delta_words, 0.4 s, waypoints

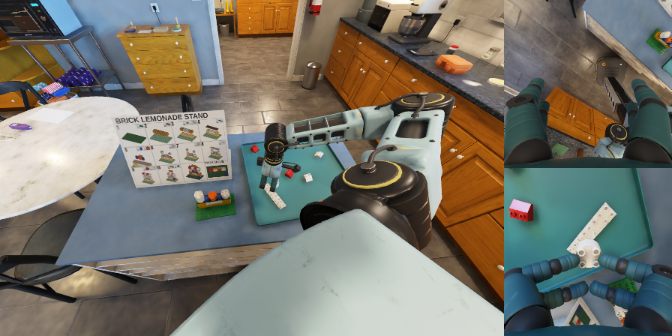R 70 546 352, 1 100 -1, -29 0 -96, 19, tips 19 -17 109, 19 19 109, -19 9 104, -19 -7 104. L -465 80 -81, 0 100 0, 75 0 66, 112, tips 19 66 131, 19 -66 131, -19 -66 131, -19 66 131. Base. Head -41 52. Camera 646, 0 79 61, 100 0 0

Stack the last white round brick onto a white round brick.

R left 149 up 16 near 23 ccw 19 close 14t500506497i500491495m500500499r500500500 L right 0 tipaway 0 B500500500 E501500
